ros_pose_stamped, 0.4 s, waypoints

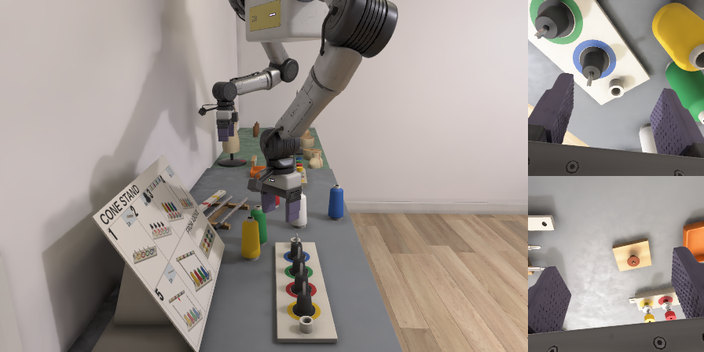R 110 -300 211, 0 0 -100, -57 -82 0, 94. L 222 343 138, -1 0 -100, 27 -96 0, 72. Base. Camera 659 1133 497, -43 -86 -29, -89 45 -1
right_pose: {position: {x: 0.1102, y: -0.2997, z: 0.2112}, orientation: {x: 0.955, y: -0.296, z: -0.001, w: 0.000}}
right_gripper: {position: 0.0940}
left_pose: {position: {x: 0.2220, y: 0.3428, z: 0.1376}, orientation: {x: -0.991, y: -0.136, z: 0.003, w: 0.001}}
left_gripper: {position: 0.0716}
base: {forward: 0.0000, left: 0.0000, turn_left: 0.000}

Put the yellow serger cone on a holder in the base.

right_pose: {position: {x: 0.1103, y: -0.2998, z: 0.2113}, orientation: {x: 0.955, y: -0.295, z: -0.001, w: 0.001}}
left_pose: {position: {x: 0.2760, y: 0.3127, z: 0.1531}, orientation: {x: -0.951, y: -0.309, z: 0.003, w: 0.001}}
